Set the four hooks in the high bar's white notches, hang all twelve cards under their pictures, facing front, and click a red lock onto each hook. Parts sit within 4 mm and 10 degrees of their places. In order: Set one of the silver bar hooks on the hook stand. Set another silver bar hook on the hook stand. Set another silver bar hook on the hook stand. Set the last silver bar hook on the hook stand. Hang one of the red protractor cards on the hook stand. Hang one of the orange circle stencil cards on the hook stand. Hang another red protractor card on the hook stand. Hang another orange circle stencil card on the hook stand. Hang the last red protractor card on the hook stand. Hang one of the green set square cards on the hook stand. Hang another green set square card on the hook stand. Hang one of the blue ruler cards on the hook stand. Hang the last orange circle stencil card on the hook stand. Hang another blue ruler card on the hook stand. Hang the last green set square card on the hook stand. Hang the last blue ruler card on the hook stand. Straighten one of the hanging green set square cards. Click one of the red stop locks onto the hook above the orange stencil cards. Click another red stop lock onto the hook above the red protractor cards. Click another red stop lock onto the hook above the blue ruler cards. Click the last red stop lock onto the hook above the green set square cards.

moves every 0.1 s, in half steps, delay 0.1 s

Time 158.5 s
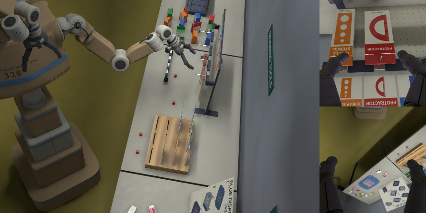C555 R399784501505600492584500554126t500426646i500574647e339746494 L564863586570570490515499599091t500554646i500446647e470854572

L412442446
L419452441e483516554
L431464445e492508549
L449476459e496502532
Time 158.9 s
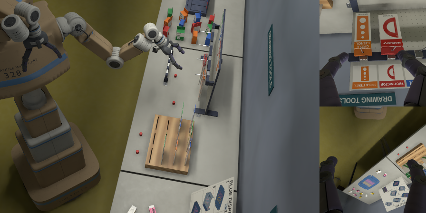C555 R399784501505600492584500554126t500426646i500574647e339746494 L548853575571570490515499599091t500554646i500446647e464861581

L467486474e500500514
L483490488
hold
hold
